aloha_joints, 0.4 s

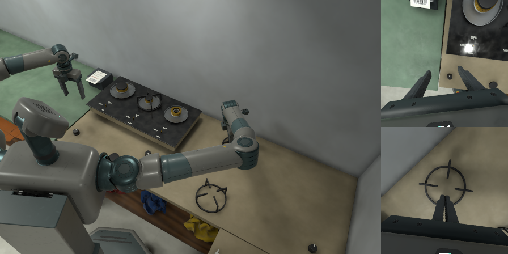R joints 105 77 -120 90 -97 74 -91, 533 -662 924, 4 -17 -99, -97 -26 0, 5. L joints 100 35 -97 90 -82 89 -135, 660 198 1054, 0 0 -100, -18 -98 0, 87. Torso joints 740. Base. Camera -449 -463 2116, 66 2 -75, 7 -100 4
[1.744, 0.607, -1.686, 1.577, -1.433, 1.551, -2.357, 0.68, 1.829, 1.345, -2.097, 1.571, -1.693, 1.291, -1.582, 0.04, 0.740, 0.000, 0.000, 0.000]

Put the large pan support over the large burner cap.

[1.745, 0.610, -1.685, 1.579, -1.432, 1.551, -2.358, 0.68, 1.897, 1.335, -2.058, 1.637, -1.687, 1.387, -1.593, 0.00, 0.740, 0.000, 0.000, 0.000]
